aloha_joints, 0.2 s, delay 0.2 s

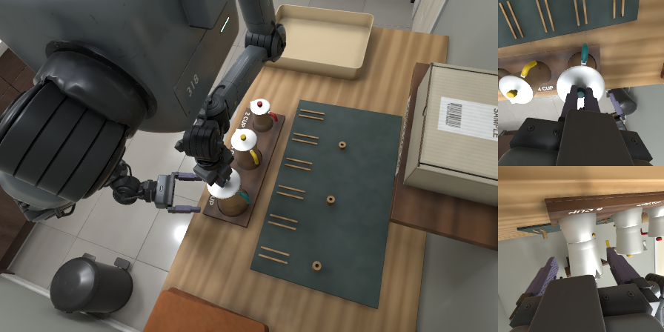R joints -47 10 -57 53 69 54 -145, -51 -94 109, 90 33 -27, -35 94 0, 94. L joints 5 14 -97 115 15 -102 64, 40 -60 202, 0 1 -100, -31 -95 -1, 16. Torso joints 716. Base. Camera 321 -326 970, -26 38 -89, 93 33 -13
[0.082, 0.237, -1.692, 2.005, 0.261, -1.778, 1.119, 0.17, -0.814, 0.166, -0.992, 0.917, 1.207, 0.944, -2.524, 1.00, 0.716, 0.000, 0.000, 0.000]

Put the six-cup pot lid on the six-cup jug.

[0.079, 0.241, -1.691, 1.997, 0.261, -1.765, 1.117, 0.29, -0.814, 0.167, -0.992, 0.917, 1.207, 0.944, -2.524, 1.00, 0.716, 0.000, 0.000, 0.000]
